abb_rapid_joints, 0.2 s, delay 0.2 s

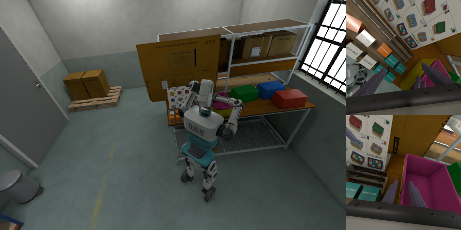R joints 111 -9 -109 76 78 -42 45, 555 229 1062, 53 48 -70, 76 -64 14, 38. L joints 169 -21 144 121 44 52 46, 407 340 1139, 34 0 -94, 91 23 33, 128. Torso joints 387. Base. Camera -834 -577 2202, 51 57 -64, 69 -72 -9
T_ROB_R: MoveAbsJ [110.6,-8.7,-109.0,75.5,78.1,-41.9,45.2], vmax, fine, tool0;
T_ROB_R: g_MoveTo 37.9;
T_ROB_L: MoveAbsJ [168.8,-20.7,143.6,121.3,44.4,51.6,46.4], vmax, fine, tool0;
T_ROB_L: g_MoveTo 128.0;
Set_torso [386.8];
Set_base [0.0,0.0,0.0];

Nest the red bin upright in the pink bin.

T_ROB_R: MoveAbsJ [112.7,-7.2,-108.2,78.0,79.2,-42.8,45.5], vmax, fine, tool0;
T_ROB_L: MoveAbsJ [168.8,-20.7,143.7,121.4,44.4,51.6,46.4], vmax, fine, tool0;
Set_base [-0.1,0.1,0.0];
